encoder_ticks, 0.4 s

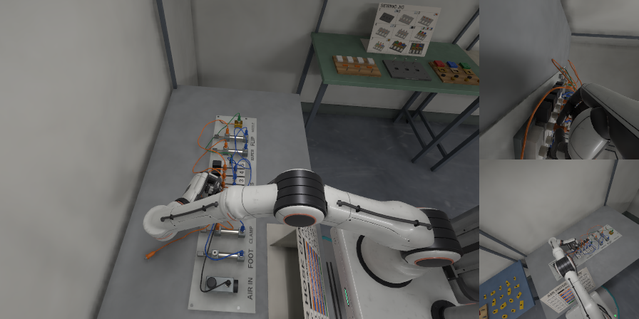R joints 5 65 66 -93 116 33, 563 -239 72, -82 -23 -53, 24 -97 5, 0, tips 21 52 154, 26 79 158, 9 64 89, -14 61 79, -31 59 72. Torso joints 558. Base. Camera 539 211 903, -3 -60 -80, -100 -2 6
2099,2785,2805,995,3367,2426,0,21,52,154,26,79,158,9,64,89,-14,61,79,-31,59,72,558,0,0,2048

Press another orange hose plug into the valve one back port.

2099,2792,2804,999,3366,2426,1,27,75,142,31,54,142,9,64,89,-15,62,79,-30,59,73,558,0,0,2048
